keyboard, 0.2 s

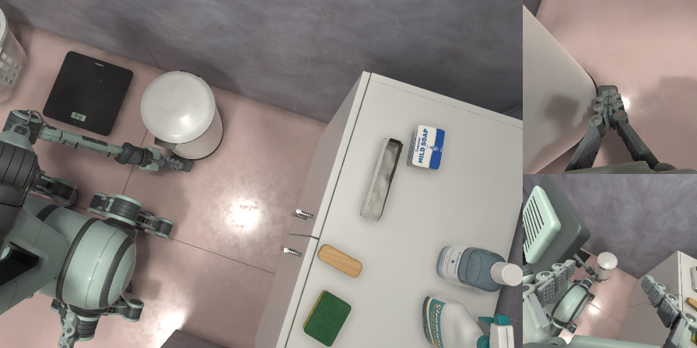R -336 651 -124, 2 58 81, 100 -5 1, 116. L -316 1629 255, 59 81 -4, -9 1 -100, 0. Camera 1727, 1 99 13, 100 -1 0

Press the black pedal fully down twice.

L> a1 f8 w4 i1 q2 l1
